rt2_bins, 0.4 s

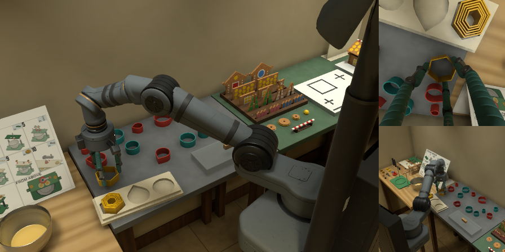R 650 259 38, 0 0 -100, -69 72 0, 69. Base. Camera -233 677 944, 59 -53 -61, -68 -73 -2

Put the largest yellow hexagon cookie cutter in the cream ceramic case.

0 108 138 158 128 128 128 123 128 128 128
